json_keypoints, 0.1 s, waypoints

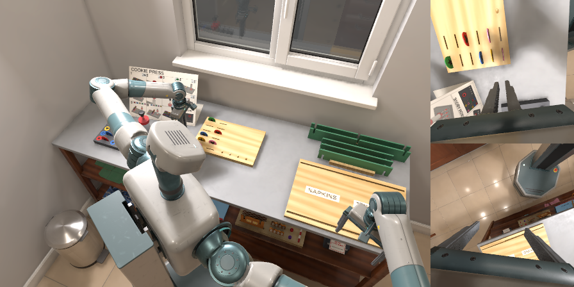R 470 -393 333, 0 0 -100, 0 100 0, 128. L 405 581 118, -1 1 -100, -86 -52 0, 17. Base. Camera -101 -451 1330, 36 53 -77, 80 -60 -4
{"right": {"points": [469.9, -392.6, 453.3, 469.6, -466.6, 333.4, 469.6, -318.6, 333.3]}, "left": {"points": [406.0, 579.7, 238.2, 389.2, 571.6, 118.2, 421.2, 590.9, 118.2]}, "base": [0.0, 0.0, 0.000]}

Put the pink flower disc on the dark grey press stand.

{"right": {"points": [469.5, -392.9, 453.3, 469.4, -466.8, 333.3, 469.3, -318.8, 333.4]}, "left": {"points": [427.5, 521.4, 233.6, 410.4, 514.9, 113.5, 442.3, 534.4, 113.8]}, "base": [-0.1, -0.3, 0.000]}
